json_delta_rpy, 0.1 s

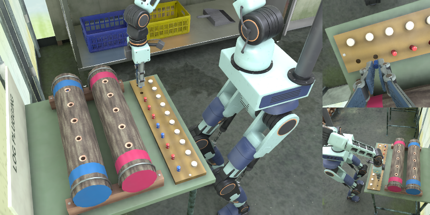R 404 -174 85, 1 -1 -100, 0 100 -1, 11. Base. Camera 646 746 887, -24 -66 -71, -94 34 0

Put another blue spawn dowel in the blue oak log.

{"arm": {"position": {"x": 8.4, "y": 2.3, "z": 20.4}, "grip": 0.06}}
